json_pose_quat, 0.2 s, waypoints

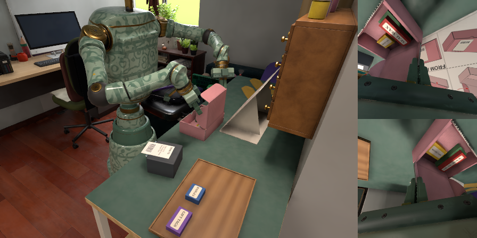R 559 -134 165, 35 37 -86, -73 68 0, 2. L 567 120 164, 33 -38 -87, 76 65 0, 2. Base. Camera 926 -889 629, -45 73 -52, 84 54 2
{"right": {"position": [0.559, -0.134, 0.165], "rotation": [0.244, -0.385, 0.884, 0.105], "gripper": 0.002}, "left": {"position": [0.567, 0.120, 0.164], "rotation": [0.235, 0.404, 0.877, -0.107], "gripper": 0.002}, "base": [0.000, 0.000, 0.000]}

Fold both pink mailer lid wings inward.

{"right": {"position": [0.556, -0.129, 0.165], "rotation": [0.251, -0.323, 0.908, 0.087], "gripper": 0.000}, "left": {"position": [0.563, 0.116, 0.164], "rotation": [0.239, 0.341, 0.905, -0.088], "gripper": 0.000}}
